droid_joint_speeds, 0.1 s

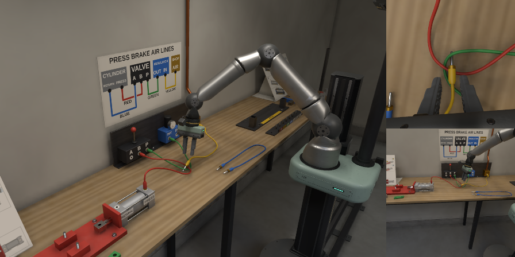R joints 87 43 38 94 -15 46 -62, 369 -465 931, 24 7 -97, 25 -97 -1, 25. Torso joints 526. Camera 1304 294 1598, -71 -56 -42, -62 78 2

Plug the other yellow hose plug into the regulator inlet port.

[-0.42, 0.13, -0.36, -0.05, -0.21, -0.11, 0.48, 0.77, 0.000]
